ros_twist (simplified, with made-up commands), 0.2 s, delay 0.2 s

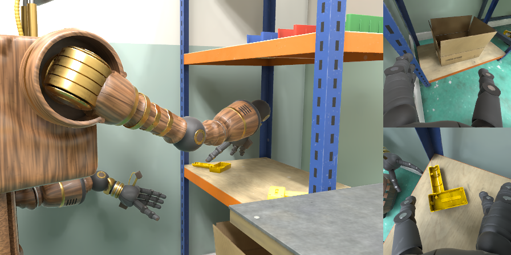R 707 -11 585, -11 65 -75, 99 17 0, 126, tips 0 -76 145, 23 101 130, 0 74 147, -23 101 130. L 483 90 401, 69 -57 -44, -65 -76 -4, 126, tips 0 76 145, 23 -74 147, 0 -74 147, -23 -74 147. Camera -235 -969 873, 63 76 -14, 77 -64 0

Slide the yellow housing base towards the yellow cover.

right_twist: {linear: {x: -0.003, y: -0.004, z: 0.001}, angular: {x: 0.00, y: 0.00, z: 0.01}}
right_gripper: {position: 0.126}
right_thumb: {thumb_x: 0.000, thumb_y: 0.000, thumb_z: 0.000}
right_index: {index_x: 0.000, index_y: 0.000, index_z: 0.000}
right_middle: {middle_x: 0.000, middle_y: 0.000, middle_z: 0.000}
right_ring: {ring_x: 0.000, ring_y: 0.000, ring_z: 0.000}
left_twist: {linear: {x: -0.003, y: -0.004, z: 0.004}, angular: {x: 0.00, y: 0.00, z: 0.00}}
left_gripper: {position: 0.126}
left_thumb: {thumb_x: 0.000, thumb_y: 0.000, thumb_z: 0.000}
left_index: {index_x: 0.000, index_y: 0.000, index_z: 0.000}
left_middle: {middle_x: 0.000, middle_y: 0.000, middle_z: 0.000}
left_ring: {ring_x: 0.000, ring_y: 0.000, ring_z: 0.000}
